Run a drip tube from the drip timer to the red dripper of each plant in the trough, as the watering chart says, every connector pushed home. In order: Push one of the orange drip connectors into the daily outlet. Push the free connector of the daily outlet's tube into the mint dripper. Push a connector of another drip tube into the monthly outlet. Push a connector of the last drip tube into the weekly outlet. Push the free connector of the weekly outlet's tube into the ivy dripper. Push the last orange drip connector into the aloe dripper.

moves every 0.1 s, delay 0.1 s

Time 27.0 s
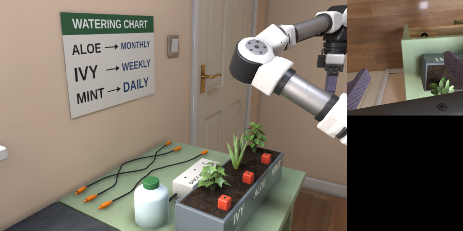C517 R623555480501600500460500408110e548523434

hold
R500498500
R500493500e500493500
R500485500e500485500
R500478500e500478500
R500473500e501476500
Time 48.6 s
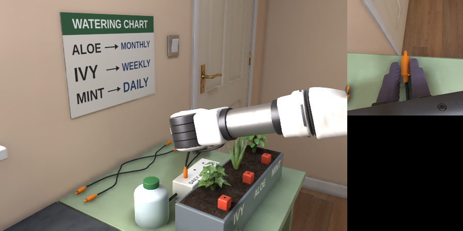C517 R531624538520571568596500471013e511559411

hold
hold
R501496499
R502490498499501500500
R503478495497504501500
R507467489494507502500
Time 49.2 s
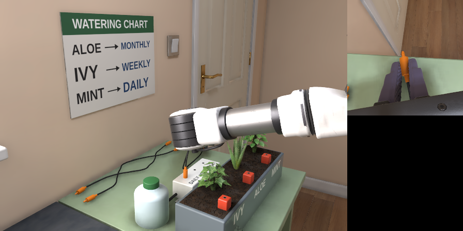C517 R532622537521571567596500470013e510556410

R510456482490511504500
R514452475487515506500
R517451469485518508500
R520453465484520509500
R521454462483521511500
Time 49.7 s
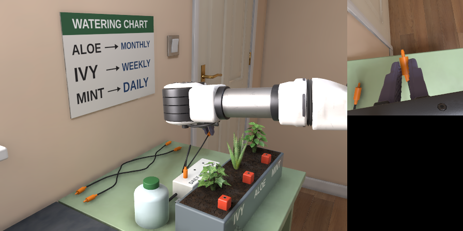C517 R538599526526585546586501449012e506536410

R522456459483522513500
R521458457484522515500
R521460456485523516500
R521462455486524517500
R522464455486524519500
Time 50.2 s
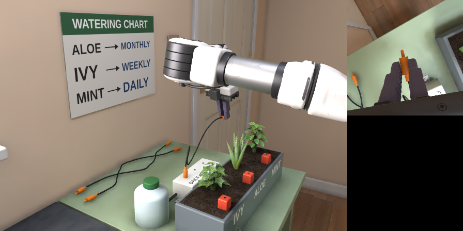C517 R549578504514598513560502420012e509514412

R521468455488524521500
R521472455490525522500e514468504
R520476456492525523500e512478504
R520481458494525523500
R519490461496524524500e516476506
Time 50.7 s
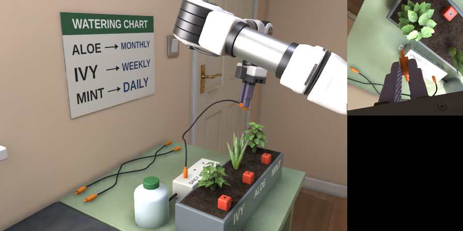C517 R560563482477597497520502402012e516498413

R519498463498524524500e513489511
R517509467500524523500e514497516
R516520471502523521500e517498519
R513532477503519519500
R511539483503516515500
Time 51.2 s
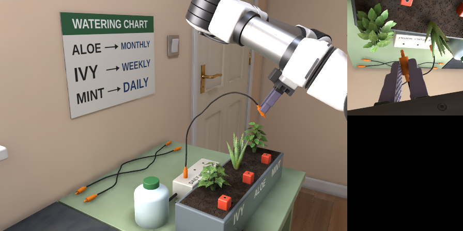C517 R568565466445583512481501402012e522494419

R507539490502512510500
R504535494502508506500
R502525497501504503500
R502516498501502502500
R501507499
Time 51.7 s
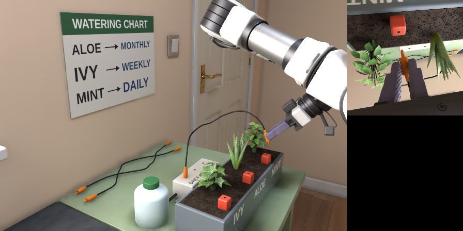C517 R572584460434571527462500407012e531500432

hold
R500500500
hold
hold
R500501500501500503500
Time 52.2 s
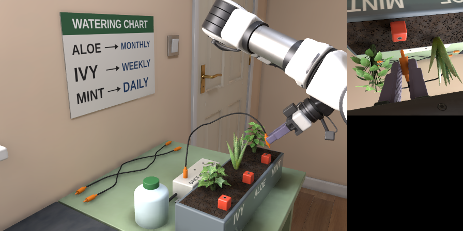C517 R572585460434570527462500408012e532501432

R500502500502500508500
R501503501504500513500
R502503501505500516500e535503525
R502503500505500514500e536500522
R501501500504500511500e529497515
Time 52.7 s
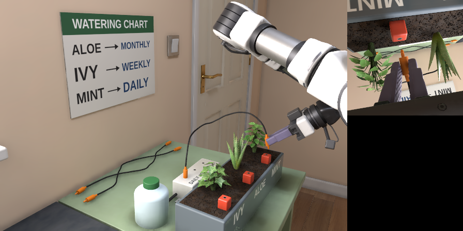C517 R572586460422555531462498408012e545502442

R500500499502500506500
R500500500
R500500500
hold
R500501500501500500500
R500504500503501503500
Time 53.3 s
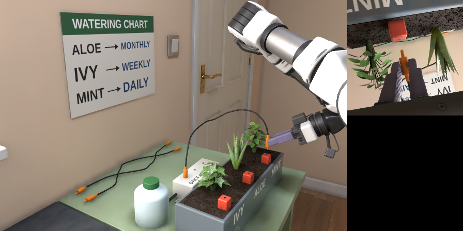C517 R572587460419548532462498407012e549502444

R500507500504501506500e520505510
R500508500503501505500e522501509
R500507500e516498505
R500507500e507501503
R500508500500499500500
